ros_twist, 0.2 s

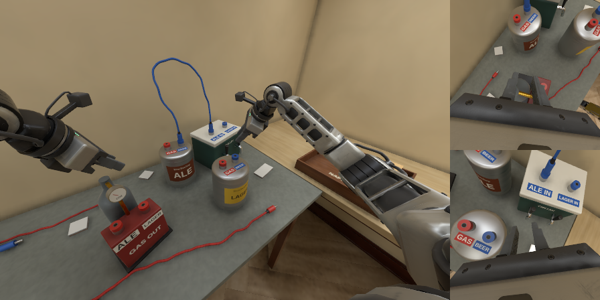R 571 -295 234, 50 25 -83, 76 -58 29, 28. L 505 98 281, 45 -35 -82, -80 -57 -19, 28. Base. Camera 121 -35 521, 76 -33 -56, -40 -92 0

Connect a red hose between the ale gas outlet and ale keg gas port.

right_twist: {linear: {x: -0.198, y: -0.046, z: -0.051}, angular: {x: -0.74, y: 0.29, z: 0.47}}
right_gripper: {position: 0.028}
left_twist: {linear: {x: -0.162, y: 0.196, z: -0.059}, angular: {x: 0.78, y: 0.35, z: -0.51}}
left_gripper: {position: 0.028}
cmd_vel: {linear: {x: 0.000, y: 0.000}, angular: {z: 0.00}}
